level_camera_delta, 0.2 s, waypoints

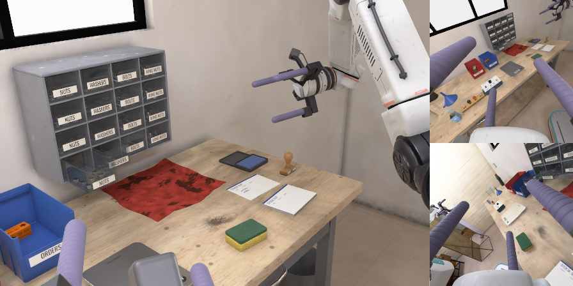R 129 289 1021, -90 9 -43, -44 -18 88, 116. L -86 246 284, -24 7 97, 97 4 24, 116. Camera 645, -1 38 93, 100 3 0

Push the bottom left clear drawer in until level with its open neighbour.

R500500500500500500485
